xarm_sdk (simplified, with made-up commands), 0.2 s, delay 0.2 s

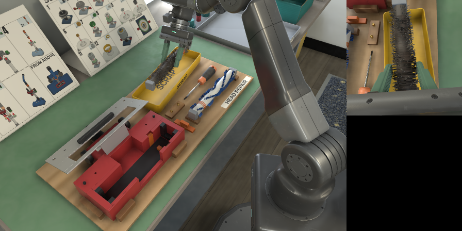R 497 -391 965, 17 55 -82, 95 -31 -1, 44. Base. Camera 306 434 1600, 15 -66 -74, -98 -19 -3
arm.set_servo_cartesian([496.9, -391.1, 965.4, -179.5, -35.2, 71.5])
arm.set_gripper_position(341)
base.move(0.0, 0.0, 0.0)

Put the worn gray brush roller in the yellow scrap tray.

arm.set_servo_cartesian([501.4, -392.7, 910.6, -179.7, -35.1, 71.6])
arm.set_gripper_position(264)
base.move(0.0, 0.2, 0.0)
